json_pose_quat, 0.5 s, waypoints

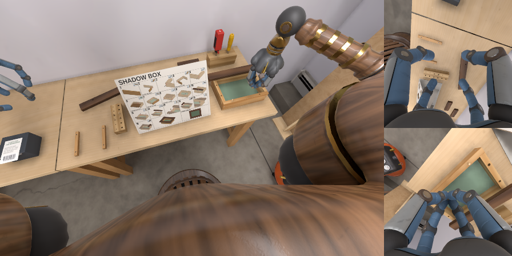R 501 -454 180, -1 1 -100, 100 2 0, 3, tips 0 -11 178, 11 0 178, 1 11 179, -11 0 178. L 595 530 304, 0 0 -100, 46 89 0, 88, tips 0 54 179, 53 0 179, 0 -54 179, -54 0 179. Base. Camera 94 -16 743, 41 -11 -91, -26 -97 0
{"right": {"position": [0.501, -0.454, 0.180], "rotation": [0.004, -0.699, -0.715, -0.001], "gripper": 0.003, "thumb": [0.000, -0.011, 0.178], "index": [0.011, 0.000, 0.178], "middle": [0.001, 0.011, 0.179], "ring": [-0.011, 0.000, 0.178]}, "left": {"position": [0.595, 0.530, 0.304], "rotation": [0.002, 0.234, 0.972, 0.000], "gripper": 0.088, "thumb": [0.000, 0.054, 0.179], "index": [0.053, 0.000, 0.179], "middle": [0.000, -0.054, 0.179], "ring": [-0.054, 0.000, 0.179]}, "base": [0.000, 0.000, 0.000]}

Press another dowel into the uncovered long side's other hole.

{"right": {"position": [0.502, -0.530, 0.139], "rotation": [0.001, -0.702, -0.712, -0.003], "gripper": 0.000, "thumb": [0.002, -0.004, 0.174], "index": [0.000, 0.001, 0.172], "middle": [0.001, 0.000, 0.172], "ring": [0.000, 0.000, 0.172]}, "left": {"position": [0.595, 0.529, 0.304], "rotation": [0.001, 0.234, 0.972, 0.001], "ring": [-0.053, 0.000, 0.179]}}
